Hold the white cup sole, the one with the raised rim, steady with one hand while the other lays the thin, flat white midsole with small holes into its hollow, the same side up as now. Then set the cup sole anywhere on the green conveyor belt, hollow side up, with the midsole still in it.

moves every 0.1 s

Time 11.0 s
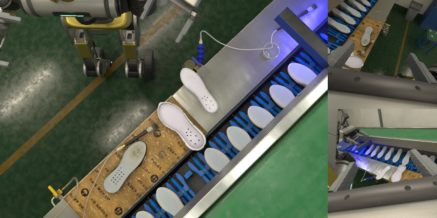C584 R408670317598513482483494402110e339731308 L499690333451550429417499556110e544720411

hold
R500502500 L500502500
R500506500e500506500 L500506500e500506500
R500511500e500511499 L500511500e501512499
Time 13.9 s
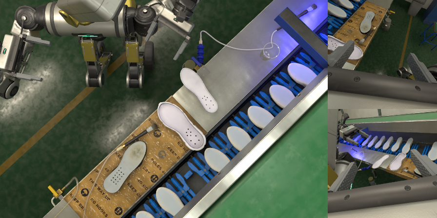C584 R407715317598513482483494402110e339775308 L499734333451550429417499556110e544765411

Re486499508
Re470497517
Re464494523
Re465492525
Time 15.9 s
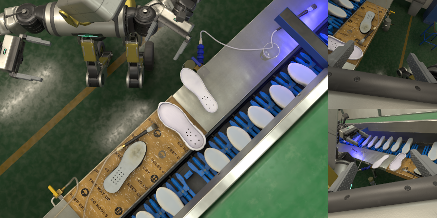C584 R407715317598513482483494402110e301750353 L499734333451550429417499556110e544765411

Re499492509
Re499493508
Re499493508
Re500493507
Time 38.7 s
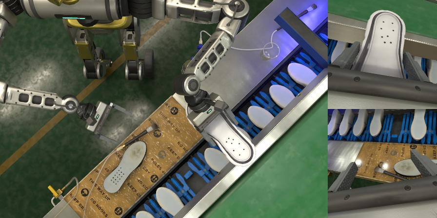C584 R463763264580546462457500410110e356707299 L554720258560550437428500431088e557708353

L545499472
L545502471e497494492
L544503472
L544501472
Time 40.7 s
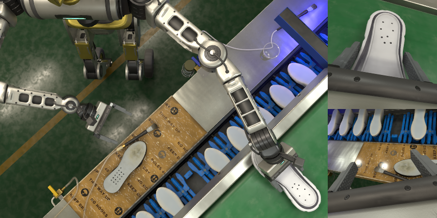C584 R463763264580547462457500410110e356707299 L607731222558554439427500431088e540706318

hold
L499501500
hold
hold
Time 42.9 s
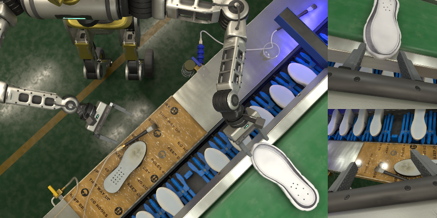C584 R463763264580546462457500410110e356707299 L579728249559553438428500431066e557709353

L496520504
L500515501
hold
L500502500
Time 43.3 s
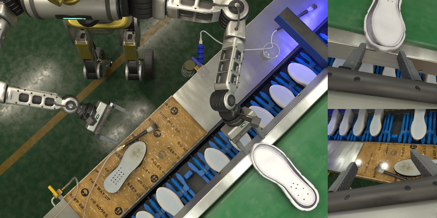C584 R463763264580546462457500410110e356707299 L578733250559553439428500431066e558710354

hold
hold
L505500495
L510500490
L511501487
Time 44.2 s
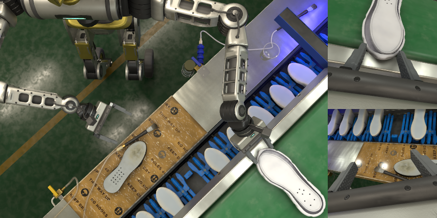C584 R463763264580546462457500410110e356707299 L586733241558553439428500431064e556707348

L512502487
L511503488
L510503490
L509504491
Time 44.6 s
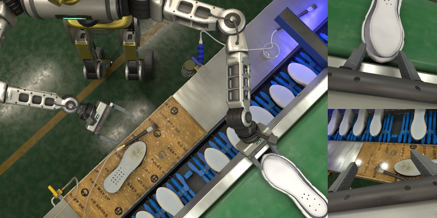C584 R463763264580546462457500410110e356707299 L591734237558553439428500431064e554706343

L508504492
hold
L503502498
hold
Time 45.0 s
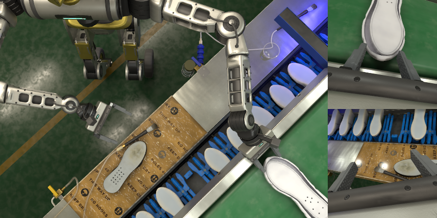C584 R463763264580546462457500410110e356707299 L593735235559553439428500431063e553706341

hold
L495494504500500500540
L489487510500500500540
L483480518500500500533
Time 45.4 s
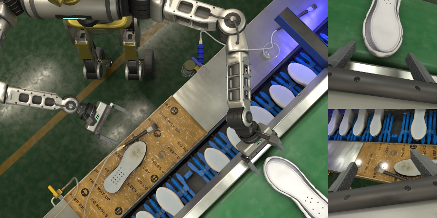C584 R463763264580546462457500410110e356707299 L590731238559553439428500431110e554706343

L479476525501500500500
L475476531502499501500
L473478535502499502500
L474481534502500502500
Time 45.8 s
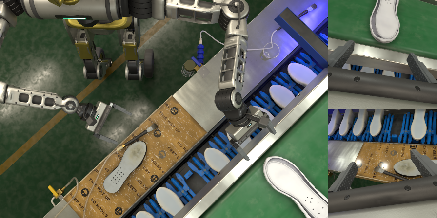C584 R463763264580546462457500410110e356707299 L578721252558555440428500431110e557708352

L478484529
L483488521501500501500
L489492513
L495496507501500501500
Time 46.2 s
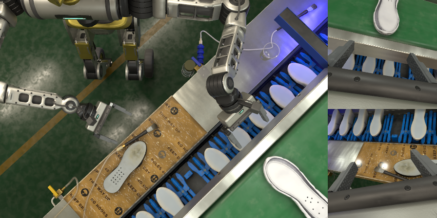C584 R463763264580546462457500410110e356707299 L572716260557557441428500431110e558710358

L498499502
hold
hold
hold
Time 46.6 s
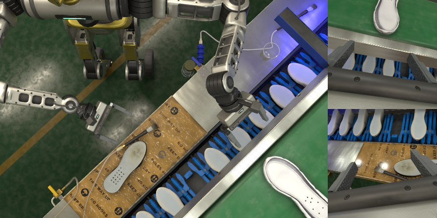C584 R463763264580546462457500410110e356707299 L572716260557557441428500431110e558710358

hold
hold
hold
hold
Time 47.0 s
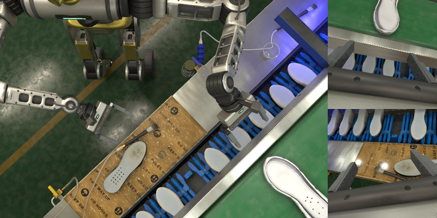C584 R463763264580546462457500410110e356707299 L572716260557557441428500431110e558710358

done
